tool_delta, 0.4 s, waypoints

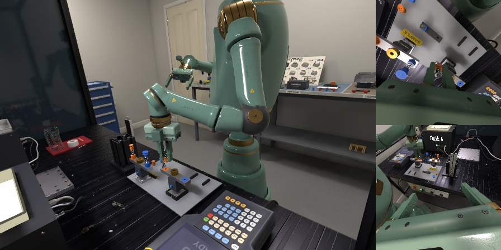R -71 154 1082, -33 53 -78, -94 -13 32, 110. L -102 327 614, 1 100 0, 94 -1 -35, 17. Base. Camera 450, -3 33 94, 100 8 0

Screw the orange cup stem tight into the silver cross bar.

R499499500500500500500 L485504505500499466483 B500500500
